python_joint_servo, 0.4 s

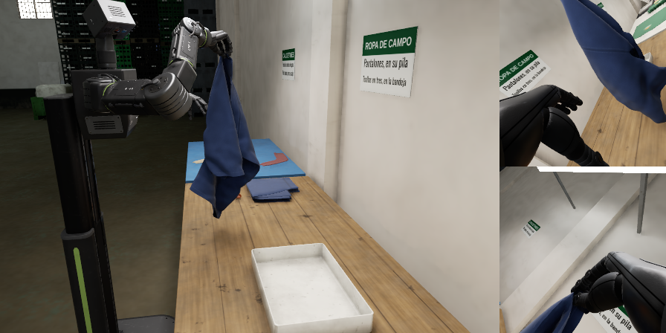R joints 86 49 -46 126 67 -55 39, 466 -50 1511, 49 51 -71, 49 51 71, 0, tips 11 33 105, 19 42 105, 4 43 106, -11 38 103, -23 40 92. L joints 127 115 -119 140 103 -50 -21, 359 277 1251, 24 -25 -94, -67 66 -34, 81, tips 13 10 103, 18 -89 104, 3 -90 105, -11 -90 102, -24 -88 86. Torso joints 930. Base. Camera 363 -1360 1470, 14 95 -28, 99 -15 -1
right.servo_j([1.509, 0.858, -0.803, 2.207, 1.169, -0.967, 0.682])
right.gripper.move(0.000)
right.move_thumb(0.011, 0.033, 0.105)
right.move_index(0.019, 0.042, 0.105)
right.move_middle(0.004, 0.043, 0.106)
right.move_ring(-0.011, 0.038, 0.103)
right.move_little(-0.023, 0.040, 0.092)
left.servo_j([2.215, 2.000, -2.081, 2.436, 1.794, -0.867, -0.368])
left.gripper.move(0.081)
left.move_thumb(0.013, 0.010, 0.103)
left.move_index(0.018, -0.089, 0.104)
left.move_middle(0.003, -0.090, 0.105)
left.move_ring(-0.011, -0.090, 0.102)
left.move_little(-0.024, -0.088, 0.086)
torso.move(0.930)
base.move(0.000, 0.000, 0.000)

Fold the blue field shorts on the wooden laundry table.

right.servo_j([1.563, 0.857, -0.825, 2.286, 0.978, -1.173, 0.902])
right.move_thumb(0.017, 0.067, 0.086)
right.move_index(0.015, 0.022, 0.095)
right.move_middle(0.004, 0.032, 0.100)
right.move_ring(-0.011, 0.038, 0.102)
